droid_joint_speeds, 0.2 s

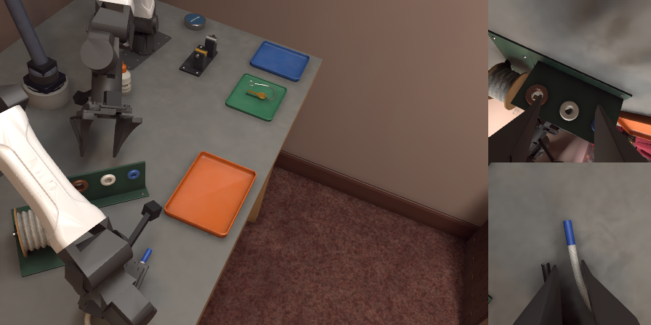R joints -12 38 82 69 69 67, 448 -282 30, -6 38 -92, 99 16 0, 28. L joints 65 12 114 6 96 28, 251 -122 70, 40 -62 -67, 64 72 -28, 62. Camera 710 -625 802, -20 65 -73, 88 45 16

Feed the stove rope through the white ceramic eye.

[0.00, 0.09, 0.08, -0.19, 0.00, 0.00, 0.63, 0.00, 0.00, 0.00, 0.00, 0.00, 0.00, 0.17]
